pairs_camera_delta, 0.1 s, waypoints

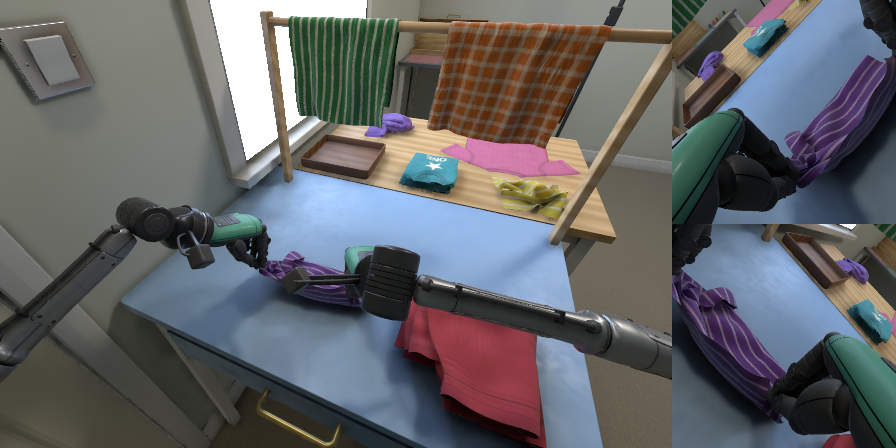R 32 120 521, -4 69 72, -3 -72 69, 0, tips 15 47 123, 22 50 126, 5 49 126, -13 47 122, -28 49 109. L -148 74 578, 15 70 70, -68 59 -44, 0, tips 11 -41 125, 20 -48 125, 4 -51 126, -12 -47 122, -27 -49 109. Base. Head 6 32. Camera 1282, -1 -76 -64

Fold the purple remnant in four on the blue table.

R: position x=+1 y=-5 z=-3 rotation rx=-0.6 ry=+0.1 rz=-0.1 grip=+1 thumb thumb_x=+5 thumb_y=+34 thumb_z=-22 index index_x=-4 index_y=-25 index_z=-13 middle middle_x=+0 middle_y=-14 middle_z=-8 ring ring_x=+0 ring_y=+1 ring_z=+0 little little_x=+0 little_y=+0 little_z=+0 | L: position x=-1 y=-4 z=-3 rotation rx=+0.1 ry=+0.1 rz=+0.4 thumb thumb_x=+6 thumb_y=-19 thumb_z=-7 index index_x=+0 index_y=+9 index_z=-4 middle middle_x=+0 middle_y=+6 middle_z=-2 ring ring_x=+0 ring_y=-1 ring_z=+0 little little_x=+0 little_y=-1 little_z=+0 | base forward=+0 left=+0 turn_left=+0.0 | head pan=-1.0 tilt=+0.0
